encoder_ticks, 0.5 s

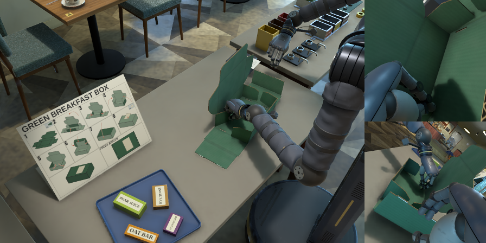R joints 46 67 -82 90 -37 51 72, 402 -256 137, 1 35 -94, 2 94 35, 26, tips 15 26 125, 23 68 126, 6 67 125, -10 40 66, -21 39 59. L joints -4 17 -34 98 7 -31 -14, 446 59 32, 37 1 -93, -65 72 -25, 0, tips 9 -44 121, 20 -36 119, 6 -54 126, -10 -44 56, -22 -42 51. Torso joints 838. Base. Camera 37 1020 1071, 39 -57 -72, -82 -57 0
2566,2812,1114,3069,1633,2632,2863,26,15,26,125,23,68,126,6,67,125,-10,40,66,-21,39,59,1997,2245,1665,3165,2125,1694,1893,0,9,-44,121,20,-36,119,6,-54,126,-10,-44,56,-22,-42,51,838,0,0,2048

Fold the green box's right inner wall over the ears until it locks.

2504,2738,1135,2964,1695,2663,2765,15,15,32,125,23,62,126,6,63,125,-10,40,66,-21,39,59,1999,2246,1663,3155,2134,1699,1894,0,16,-66,110,19,-32,117,5,-38,117,-10,-43,56,-21,-41,51,837,0,0,2048
